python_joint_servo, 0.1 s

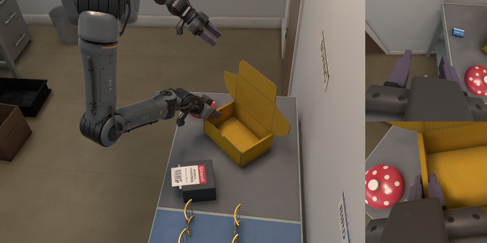R joints -14 19 -51 92 14 -27 8, 297 -4 81, 55 39 -74, 57 -82 -1, 13. L joints -46 45 -2 112 -8 -8 31, 322 335 189, 71 -28 -65, -37 -93 0, 51. Torso joints 658. Base. Camera 251 -1068 1142, -6 70 -72, 100 -1 -9
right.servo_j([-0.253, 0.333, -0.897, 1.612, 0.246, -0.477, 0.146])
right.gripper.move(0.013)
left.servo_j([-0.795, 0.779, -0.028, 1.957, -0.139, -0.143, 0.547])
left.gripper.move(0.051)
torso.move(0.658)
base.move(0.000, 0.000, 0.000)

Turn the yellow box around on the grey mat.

right.servo_j([-0.263, 0.165, -0.905, 1.522, 0.490, -0.494, 0.100])
right.gripper.move(0.009)
left.servo_j([-0.794, 0.779, -0.028, 1.957, -0.140, -0.142, 0.547])
